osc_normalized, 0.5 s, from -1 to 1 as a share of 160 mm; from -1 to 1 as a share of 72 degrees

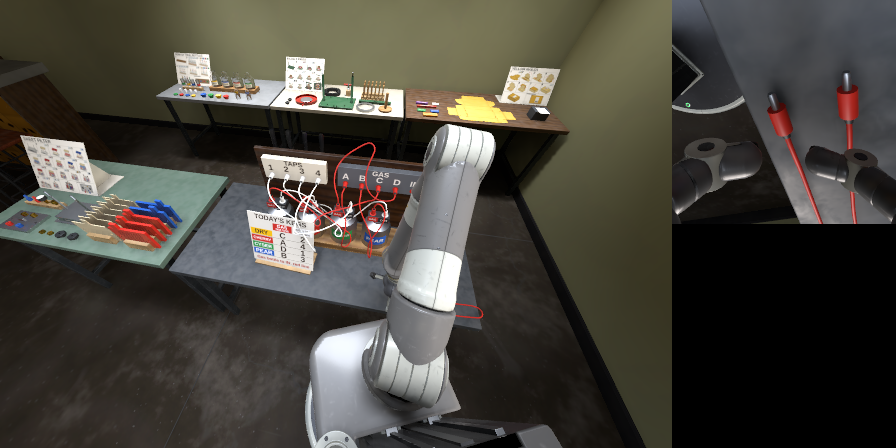R 306 -171 816, -14 -17 -98, 76 -65 0, 30, tips 0 -28 158, 30 125 157, 0 26 160, -30 125 157. Base. Camera 15 141 1729, 62 -12 -77, -19 -98 0

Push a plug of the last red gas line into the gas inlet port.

[-0.013, -0.012, -0.119, -0.016, 0.015, 0.005, 0.60, 0.000, 0.000, 0.000, 0.000, 0.000, 0.000, 0.000, 0.000, 0.000, 0.000, 0.000, 0.000, 0.000, 0.000, 0.000]
